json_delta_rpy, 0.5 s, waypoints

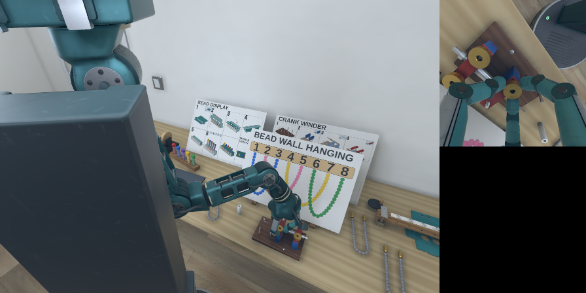R 117 -394 80, -1 0 -100, 24 97 0, 23, tips 0 -20 153, 17 10 152, -17 10 153. Base. Camera -343 -175 738, 83 -4 -56, -7 -100 -3

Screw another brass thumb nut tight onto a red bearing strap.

{"arm": {"position": {"x": 0.2, "y": 0.2, "z": 0.1}, "rotation": {"roll": -0.5, "pitch": -0.3, "yaw": -21.3}, "grip": 0.04, "thumb": {"thumb_x": 0.0, "thumb_y": 6.9, "thumb_z": -2.8}, "index": {"index_x": -8.2, "index_y": -5.1, "index_z": -3.7}, "middle": {"middle_x": 10.0, "middle_y": -6.0, "middle_z": -4.7}}, "base": {"forward": 0.2, "left": 0.0, "turn_left": 0.0}}
